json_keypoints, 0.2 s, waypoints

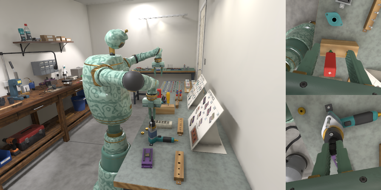R 323 -183 169, 0 -1 -100, 100 -9 0, 12. L 332 406 327, 1 0 -100, 100 -8 1, 48. Base. Camera 419 -1145 613, -15 94 -29, 99 14 -4
{"right": {"points": [323.2, -182.1, 289.2, 307.2, -181.4, 169.2, 339.3, -184.4, 169.3]}, "left": {"points": [331.1, 406.1, 447.3, 365.7, 403.5, 327.5, 298.1, 409.0, 327.0]}, "base": [0.0, 0.0, 0.000]}

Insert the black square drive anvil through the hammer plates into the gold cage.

{"right": {"points": [323.6, -182.0, 288.9, 302.6, -180.9, 168.9, 344.6, -184.8, 168.9]}, "left": {"points": [331.0, 405.9, 447.3, 365.6, 403.4, 327.6, 298.0, 408.9, 327.1]}, "base": [0.0, -0.1, 0.000]}
